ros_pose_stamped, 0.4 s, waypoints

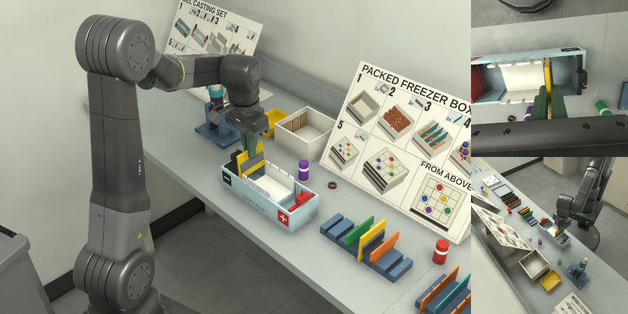R 520 -38 128, 4 -2 -100, 32 95 -1, 5. Camera -369 -595 906, 66 45 -60, 52 -85 -6
pose: {position: {x: 0.5198, y: -0.0376, z: 0.1283}, orientation: {x: 0.160, y: 0.987, z: -0.008, w: 0.020}}
gripper: {position: 0.0049}

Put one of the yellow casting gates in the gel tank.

pose: {position: {x: 0.5231, y: -0.0387, z: 0.0897}, orientation: {x: 0.160, y: 0.987, z: -0.004, w: 0.002}}
gripper: {position: 0.0004}
